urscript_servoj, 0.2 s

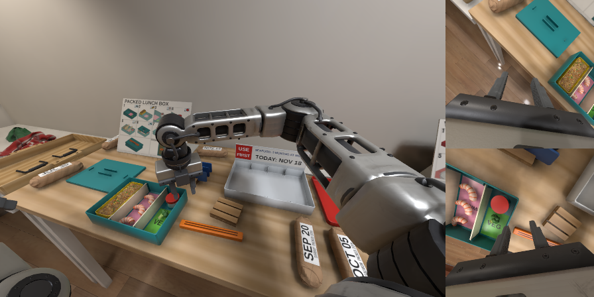R joints 97 36 -96 104 -91 87 78, 451 -129 957, 10 -4 -99, -18 -98 2, 40. L joints 59 -18 35 92 -23 -109 134, 587 266 1010, 52 -15 -84, -27 -96 0, 49. Torso joints 392. Base. Camera 116 -49 1291, 73 -47 -49, -54 -84 0
servoj([1.7003, 0.6213, -1.6684, 1.8091, -1.5827, 1.5214, 1.3698]) # right
rq_move(161) # right
servoj([1.0344, -0.3103, 0.6121, 1.6024, -0.3944, -1.9020, 2.3361]) # left
rq_move(142) # left
set_torso([0.392])
set_base([0.000, 0.000, 0.0000])

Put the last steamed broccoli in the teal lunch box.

servoj([1.7175, 0.7998, -1.6776, 1.9515, -1.6095, 1.5464, 1.4246]) # right
set_base([0.000, 0.000, -0.0001])
